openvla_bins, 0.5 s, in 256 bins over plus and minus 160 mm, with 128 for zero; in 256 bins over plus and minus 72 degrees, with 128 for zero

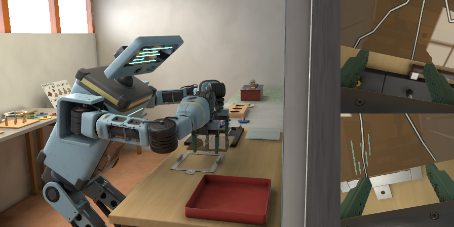R 146 149 1570, 4 97 24, 95 3 -30, 80. L 220 98 1804, 3 99 17, -95 -2 30, 80. Base. Camera 533, -4 -98 -19

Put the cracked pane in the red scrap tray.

128 128 128 128 128 128 185 128 128 128 128 128 128 185 137 65 128
